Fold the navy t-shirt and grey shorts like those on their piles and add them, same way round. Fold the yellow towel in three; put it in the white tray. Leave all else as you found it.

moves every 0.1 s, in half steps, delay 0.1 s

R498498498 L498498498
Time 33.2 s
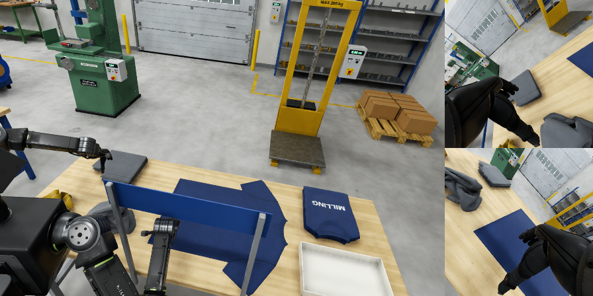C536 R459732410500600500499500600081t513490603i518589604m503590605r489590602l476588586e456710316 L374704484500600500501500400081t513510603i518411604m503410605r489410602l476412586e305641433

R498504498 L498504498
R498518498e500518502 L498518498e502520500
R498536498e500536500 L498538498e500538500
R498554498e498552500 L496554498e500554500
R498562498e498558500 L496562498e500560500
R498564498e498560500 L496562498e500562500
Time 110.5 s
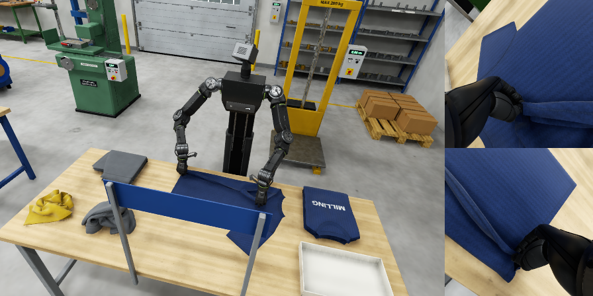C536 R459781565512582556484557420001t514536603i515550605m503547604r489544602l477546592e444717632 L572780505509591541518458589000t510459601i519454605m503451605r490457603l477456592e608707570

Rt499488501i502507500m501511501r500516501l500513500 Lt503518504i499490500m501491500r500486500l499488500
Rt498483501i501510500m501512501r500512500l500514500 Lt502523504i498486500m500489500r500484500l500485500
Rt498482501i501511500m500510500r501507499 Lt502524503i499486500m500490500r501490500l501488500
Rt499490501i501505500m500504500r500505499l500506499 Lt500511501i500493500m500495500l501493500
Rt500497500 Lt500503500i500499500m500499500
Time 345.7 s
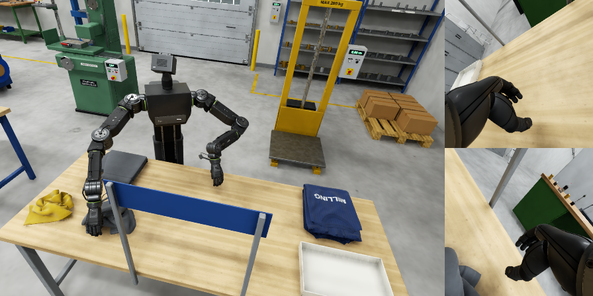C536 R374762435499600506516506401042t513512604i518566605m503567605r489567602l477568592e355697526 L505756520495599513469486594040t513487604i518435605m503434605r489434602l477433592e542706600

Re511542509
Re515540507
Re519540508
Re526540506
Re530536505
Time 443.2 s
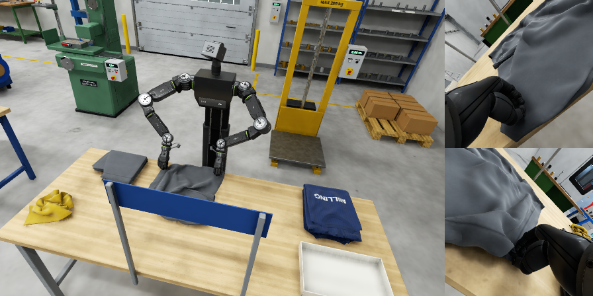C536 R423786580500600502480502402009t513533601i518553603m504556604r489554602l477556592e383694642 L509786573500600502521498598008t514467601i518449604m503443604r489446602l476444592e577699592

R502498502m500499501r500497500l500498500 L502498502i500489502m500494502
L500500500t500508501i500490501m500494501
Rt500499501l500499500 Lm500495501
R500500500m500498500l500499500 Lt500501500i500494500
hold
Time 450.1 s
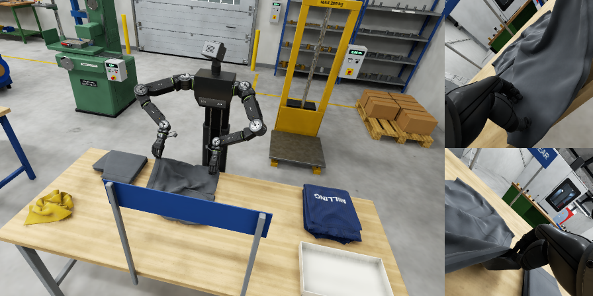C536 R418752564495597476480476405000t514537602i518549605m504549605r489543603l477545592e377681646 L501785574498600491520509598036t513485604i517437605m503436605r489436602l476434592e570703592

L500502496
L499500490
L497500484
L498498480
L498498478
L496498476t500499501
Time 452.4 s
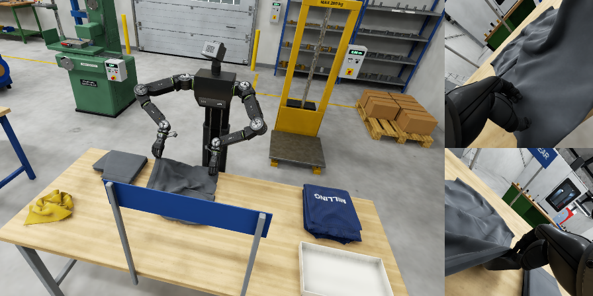C536 R418752564495597476480476405000t514537602i518549605m504549605r489543603l477545592e377681646 L502782571500600498520501598037t512486604i517436605m503436605r489435602l476433592e572700591

Le502496498
hold
hold
hold
L498502504502500500500t500498500i500502500m500502500r500502500l500501500
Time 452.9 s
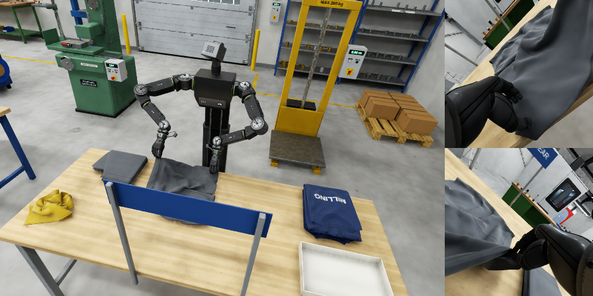C536 R418752564495597476480476405000t514537602i518549605m504549605r489543603l477545592e377682646 L503782573500600499520501598038t512486604i517436605m503436605r489435602l476433592e572700591

L495506506504500500500t501494500m500501500r500506500l500506500
L491508507504500498500t500498500m500501500r500501500l501500500
L491508507504500498500t500494499i500503500m500502500r500504500l500504500
L493506507t500502500i500500501m500501500r500498500l500499499
Li500499500
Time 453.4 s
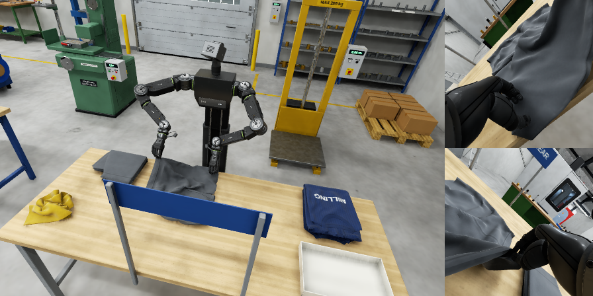C536 R418752564495597476480476405000t514537602i518549605m504549605r489543603l477545592e377682646 L501784574501600502520498598030t513481604i517439605m503438605r489439602l477437592e571700590

Ll500498500
hold
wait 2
L502502500
L502504500
L502506502
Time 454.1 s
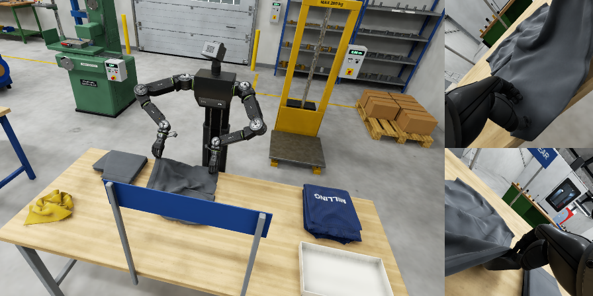C536 R418752564495597476480476405000t514537602i518549605m504549605r489543603l477545592e377682646 L501784575501600502520498598034t513484604i517437605m503438605r489437602l477435592e570701591

L502506502
L500506502
L502506502
L502506502
L502506502
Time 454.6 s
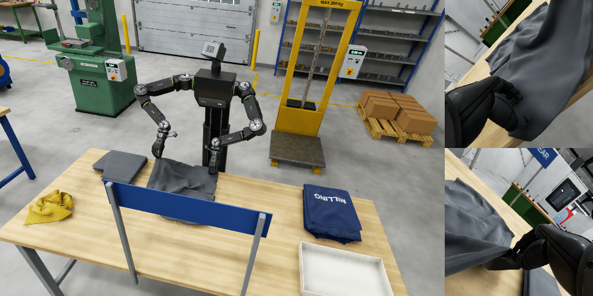C536 R418752564495597476480476405000t514537602i518549605m504549605r489543603l477545592e377682646 L501786575501600502520498598034t513484604i517437605m503438605r489437602l477435592e570702591

L502506502
L502506502t500498500i500502500m500502500r500503500l500502500
L502506502t500495500m500501500r500506500l500505500
Lt501486497i500506499m500503499
Lt502479494i500511498m500505498l500504500
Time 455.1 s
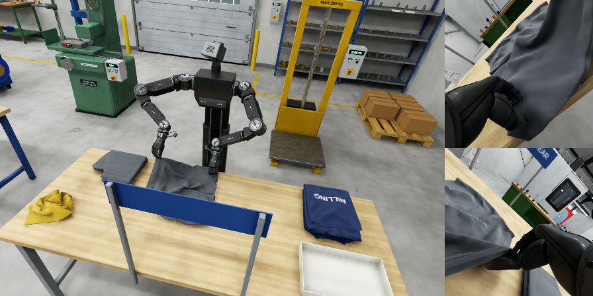C536 R418752564495597476480476405000t514537602i518549605m504549605r489543603l477545592e377682646 L501786574501600502520498598027t513479604i517439605m503439605r489442602l477440592e570702591

Lt502480494i500511498m500506499r500502500l500503500
L502502504i500509498m500505499r500503500l500503500
L502502504i500507499m500505500r500504500l500504500
Lt500493498i500506499m500506499r500504500l500504500
L502504502i500506499r500503500
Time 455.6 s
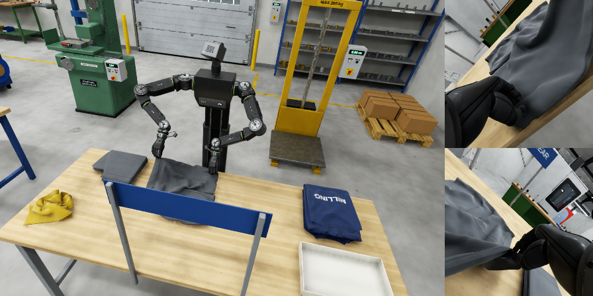C536 R418752564495597476480476405000t514537602i518549605m504549605r489543603l477545592e377682646 L501786575501600502520498598005t514464600i518448604m503445604r489446602l476445592e570702591

Lt500493498m500505499r500503500l500503500
Lt500497500i500504500m500505500r500503500
Lt499500501i500502500m500503500l500502500
Lt499499500i500503500m500504500r500502500l500502500
Lt500495498i500504499m500505499r500502500l500502500
Lt500493498i500505499m501506499
Lt500488495i500508497m501507498
Lt501487495r500501500l500501500
Li499509497m500507498r500502500
hold
L502504504t500487494m500508498l500501500
hold
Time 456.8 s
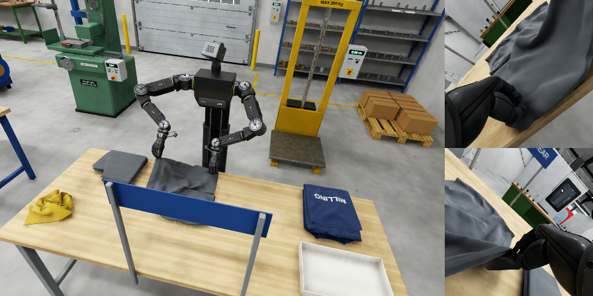C536 R418752564495597476480476405000t514537602i518549605m504549605r489543603l477545592e377682646 L501786574501600502520498598003t514465602i517450605m503447605r489453603l476451592e570702591

Lt501486494
Li500510496r500501499l501501500
L504506504m501508497
Lr500501500
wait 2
L506496503
L510484503498500502500
L514468499496500502500
R504496500 L517452493492500503500r500501499l500501500
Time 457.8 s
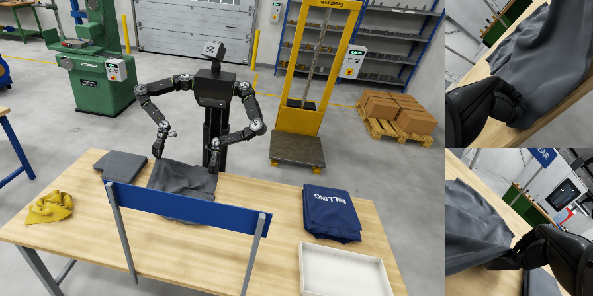C536 R418752564495597476480476405000t514537602i518549605m504549605r489543603l477545592e377682646 L502784574501600501520499598002t515464602i517449605m504450605r489453603l477452592e572701591

R504494500500500502500 L517438489490500503500i500511496
R504492500 L517432485490500503500e529462494
R502490500498500502500 L514432479488500503500e525460494
R500490498 L512432473486500503500t500486494e523460494
R500488496496500502500 L511434465486500503500
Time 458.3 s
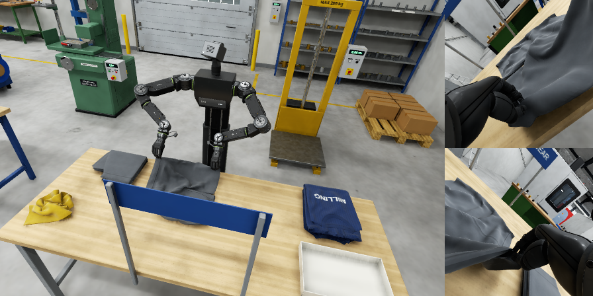C536 R419751564495597476480475405000t514537602i518549605m504549605r489543603l477545592e377681646 L504772571498600493520507598002t515464602i518449605m504450605r489454602l477453592e577695590

R500488496496500502500 L510436459486500503500
R501484494494500501500 L508438453486500503500m500506498
R501484492 L509440449484500503500r501501500
R501482490494500499500 L507440446484500503500
R501480490 L507440444484500503500t500486494i499512496e512468497
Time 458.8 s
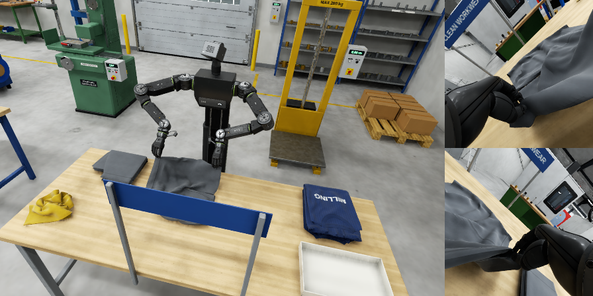C536 R418748562494596473480472406000t514537602i518549605m504549605r489543603l477545592e377681646 L506760561497599484520517596001t515464602i518449605m504450605r490454602l477453592e581689590

R501478488494500501500 L505440444484500505500r500501500e507464495
R499476488 L505440444484498505500l500501500e510468497
R499474486492500501500 L505440446484498505500t500485493m500507497r500501500e506468497
R499472484492500501500 L503438448484498503500i499513495e506476499
R500468482488500503500 L500440450484500503500r500501500e506476499
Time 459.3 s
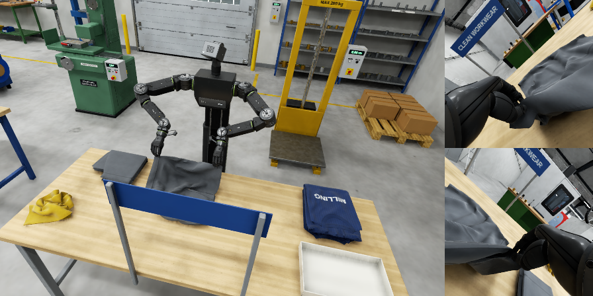C536 R418744559494595469481468407000t514537602i518549605m504549605r489543603l477545592e377680646 L506749550494596473519527594001t515464602i518449605m503451605r490455602l477454592e583682590

R498464478486500503500 L498440452484500503500e502474496
R496458472486500503500 L496440451484500505500
R495454467486500503500 L496440451484500505500
R493448461486500503500 L494440451484500503500
R494446459484500505500 L494440451482500502500
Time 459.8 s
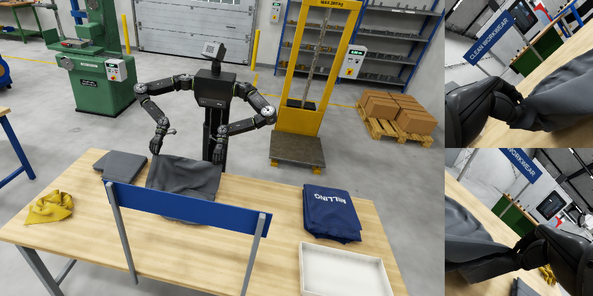C536 R417736553492592461481460410000t514537602i518549605m504549605r489543603l477545592e377679645 L505737539492593463518537591001t515463602i518449605m503451605r490455602l477454592e583678589

R494442457484500505500i499487495 L492440451482500502500
R492440455484500503500e508484483 L490438451482500504500
R492438453484500503500 L490440451484500505500
R492436451486500503500 L490440451484500505500
R492436451486500503500 L490440451484500503500e489478493
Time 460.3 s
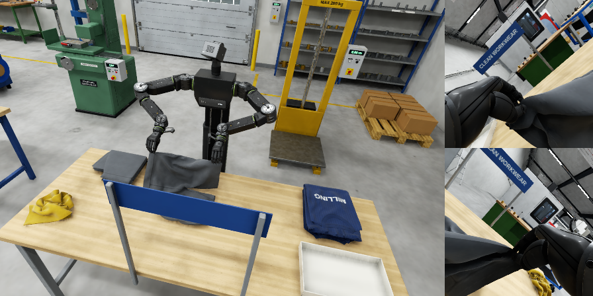C536 R415725543490587452482451415000t514537602i518549605m504549605r489543603l477545592e379676642 L503726529490588453517548586001t515463602i518449605m503451605r490455602l477454592e582675588

R492436451486500503500 L490440451482500502500e487482493
R492436453484500503500 L490438451482500502500e487480493
R492438453484500505500 L490440451482500504500e485482493
R492438455484500505500 L492440451484500505500e483482492
R492440457484500505500 L492440451484500505500
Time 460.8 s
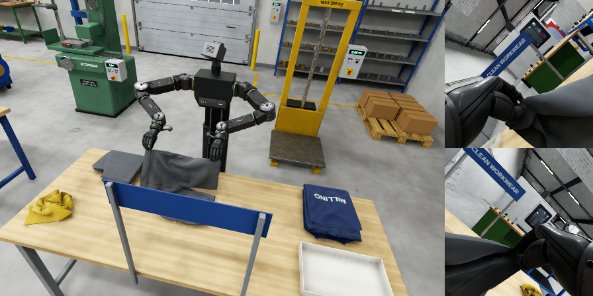C536 R413713533488582443484442420000t514537602i518549605m504549605r489543603l477545592e380674638 L501714519488582444516557580001t515463602i518449605m503451605r490455602l477454592e579671587

R494440457482500502500 L492440451484500505500
R492442457482500502500 L492440451482500504500
R494442457482500502500e516492475 L492440453482500502500
R492440457482500504500e516490475 L492440451482500502500
R492440457482500504500e518486474 L492440451482500502500
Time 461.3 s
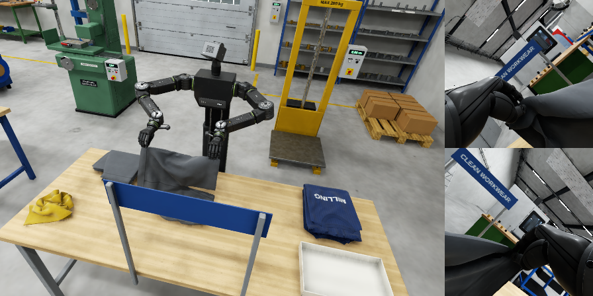C536 R411702524487574435485433427000t514537602i518549605m504548605r489543603l477545592e383672635 L499702508486575435515566573001t515463602i519449605m503450605r490455602l477454592e576668586

R492440457482500504500e520490474 L492440451482500504500
R492438457482500504500e521490472 L492440451482500504500
R492438457484500503500e521494470 L492440453482500504500
R492438457484500503500 L490440453482500504500
R492438457484500503500 L492440453482498504500
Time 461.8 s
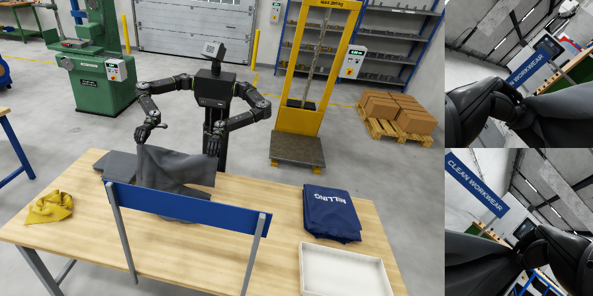C536 R409690514485566427487425435000t514537602i518549605m504548605r489543603l477545592e386670630 L497691498485567427513575565001t515463602i519449605m503450605r490455602l477454592e571667584

R494440459482500504500 L492444455484500505500
R493446463484500505500 L494450459486500503500
R495454469486500503500l500499500 L495458467488500503500
R496464478490500501500 L496466476490500501500e472492494
R499476488 L499478486
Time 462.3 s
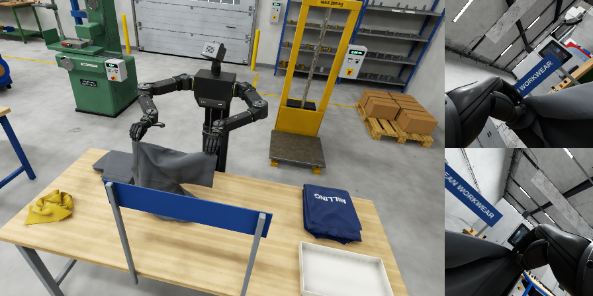C536 R408680506484559421488419442000t514537602i518549605m504548605r489543603l477544592e390669626 L495682489483560421512580558001t515463602i519449605m503450605r490455602l477454592e566666583

R500486496
hold
R502496502
hold
hold
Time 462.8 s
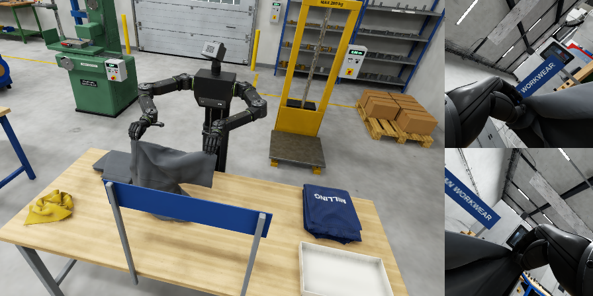C536 R408679505484558420488418443000t514537602i518549605m504548605r489543603l477544592e390669625 L495681488483558420512581557001t515463602i519449605m503450605r490455602l477454592e565665583

hold
hold
L502496504
R501496506 L501496506
hold
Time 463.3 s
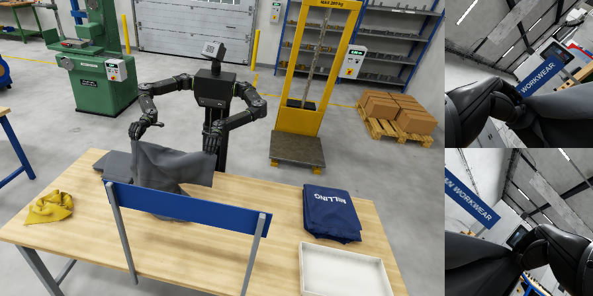C536 R408679505484558420488418443000t514537602i518549605m504548605r489543603l477544592e390669625 L495680488483558420512581557001t515463602i519449605m503450605r490455602l477454592e565665583

hold
hold
hold
hold
hold
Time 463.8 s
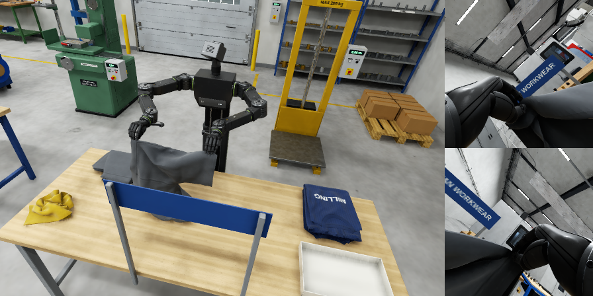C536 R407679506484558420488418443000t514537602i518549605m504548605r489543603l477544592e390669625 L495680488483558420512581557001t515463602i519449605m503450605r490455602l477454592e565665583

R499502508 L511500507
R497506512504502500500 L521504512502500500500
R496516520506502499500 L528510521506500501500
R498524528510502499500 L529516531508500499500
R501534536512500497500 L529526541510500497500
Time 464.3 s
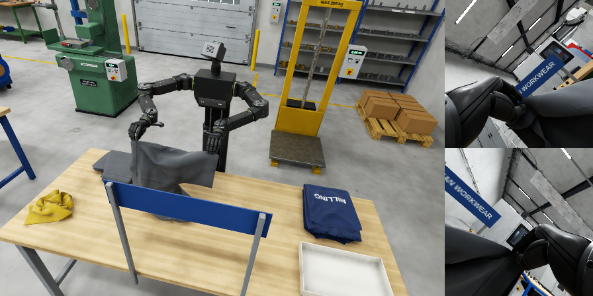C536 R407681508483560422488420441000t514537602i518549605m504548605r489543603l477544592e389669627 L498682490483560422512580559001t515463602i519449605m503450605r490455602l477454592e569665584

R506542545514500497500 L524534550512500497500
R508548549514500497500e480500522 L519544556514500497500
R511552553516500497500 L515550562516500497500
R513552555516500497500 L511554563516500497500e527502510
R515554556516500495500 L510556565516500497500
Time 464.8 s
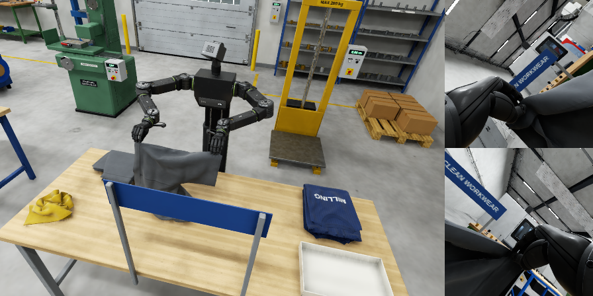C536 R408691516484567428486426434000t514537602i518549605m504548605r489543603l477544592e385670632 L502691501485567428513574566001t515463602i519449605m503450605r490455602l477454592e577666586

R513554555516500495500 L510558565516500497500
R513556555516500497500 L511556563516500495500
R511554553516500497500 L511556563516500495500
R513554553514500497500 L513556561516500495500
R512554551514500497500 L513554559516500497500
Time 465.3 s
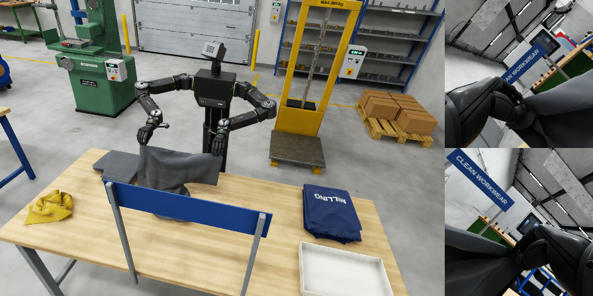C536 R411702527486575435484434427000t514537602i518549605m504548605r489543603l477544592e381672637 L503702513486575435515566573001t515463602i519449605m503450605r490455602l477454592e582668588

R512554551514500497500e491504515 L513554559514500497500e516512505
R512554551516500497500 L513554559514500497500e515510507
R512552551516500497500 L511554559514500497500e510510505
R512554551516500497500 L513554557516500497500
R512554551514500497500 L511554557516500497500
